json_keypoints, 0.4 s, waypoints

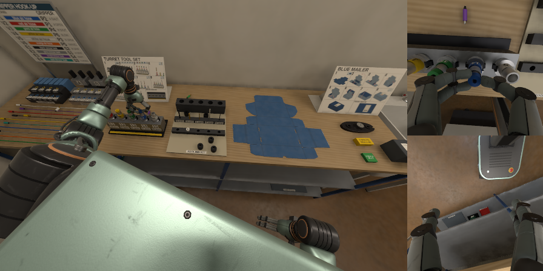R 227 -257 47, 1 0 -100, 1 100 0, 126, tips 0 -75 146, 12 74 147, -12 74 147. L 463 584 156, -2 3 -100, 34 -94 -4, 13, tips 0 17 129, 12 -13 131, -12 -13 131. Base. Head 24 57. Camera 116 31 737, 50 23 -84, 41 -91 0
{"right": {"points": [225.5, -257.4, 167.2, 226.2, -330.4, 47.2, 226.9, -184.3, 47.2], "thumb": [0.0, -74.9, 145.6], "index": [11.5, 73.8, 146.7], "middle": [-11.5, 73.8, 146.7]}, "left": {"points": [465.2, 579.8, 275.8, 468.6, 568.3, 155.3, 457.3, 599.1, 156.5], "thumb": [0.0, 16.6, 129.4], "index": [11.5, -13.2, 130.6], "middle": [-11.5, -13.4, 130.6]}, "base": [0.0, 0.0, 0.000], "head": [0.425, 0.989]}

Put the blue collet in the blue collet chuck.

{"right": {"points": [225.5, -257.4, 167.2, 226.1, -330.6, 47.3, 226.8, -184.5, 47.0], "index": [11.5, 73.6, 146.8], "middle": [-11.5, 73.6, 146.8]}, "left": {"points": [464.3, 580.1, 269.5, 467.2, 569.8, 149.1, 456.8, 598.2, 150.2], "thumb": [0.0, 15.5, 129.4], "index": [11.5, -12.2, 130.6], "middle": [-11.5, -12.4, 130.6]}, "base": [0.1, 0.1, 0.000], "head": [0.423, 0.989]}
